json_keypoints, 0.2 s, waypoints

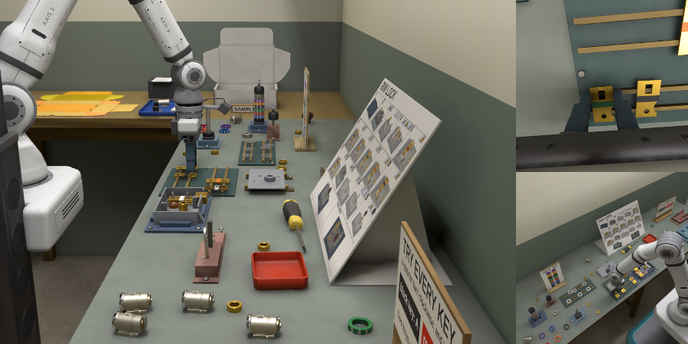R 255 -368 24, 0 0 -100, -100 2 0, 27. Base. Camera -1219 -508 452, 96 -2 -29, -2 -100 0
{"arm": {"points": [254.7, -367.6, 144.0, 278.3, -368.2, 24.0, 231.0, -367.2, 24.0]}, "base": [0.0, 0.0, 0.000]}

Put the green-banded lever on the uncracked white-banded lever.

{"arm": {"points": [254.7, -367.5, 143.9, 264.5, -367.7, 23.9, 244.5, -367.2, 24.0]}}
